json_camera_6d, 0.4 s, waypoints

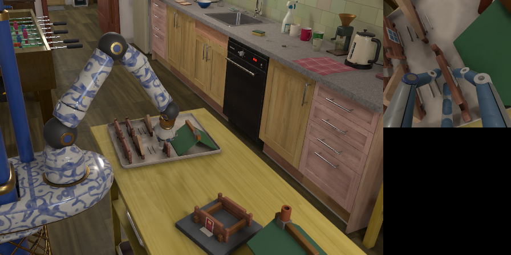R -125 59 1683, -16 49 86, 74 64 -23, 27, tips 0 -21 146, 19 11 146, -19 11 146. Base. Camera 900, 4 -88 -47
{"arm": {"position": [-0.125, 0.059, 1.683], "rotation": [0.658, -0.592, 0.465, 0.735, 0.639, -0.225], "gripper": 0.027, "thumb": [0.000, -0.021, 0.146], "index": [0.019, 0.011, 0.146], "middle": [-0.019, 0.011, 0.146]}, "base": [0.000, 0.000, 0.000]}

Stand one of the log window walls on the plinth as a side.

{"arm": {"position": [-0.125, 0.059, 1.683], "rotation": [0.658, -0.593, 0.465, 0.735, 0.639, -0.226], "gripper": 0.016, "thumb": [0.000, -0.017, 0.146], "index": [0.015, 0.009, 0.146], "middle": [-0.015, 0.009, 0.146]}, "base": [0.000, 0.000, 0.000]}
